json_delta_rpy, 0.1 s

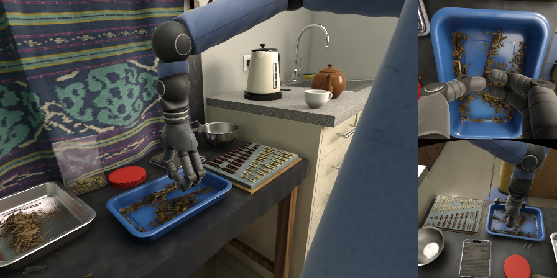R 594 106 50, -1 0 -100, -97 -24 0, 4, tips 0 -14 159, 15 12 160, -15 13 161. Base. Camera 49 311 385, 83 -45 -34, -49 -87 -4

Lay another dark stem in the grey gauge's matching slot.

{}
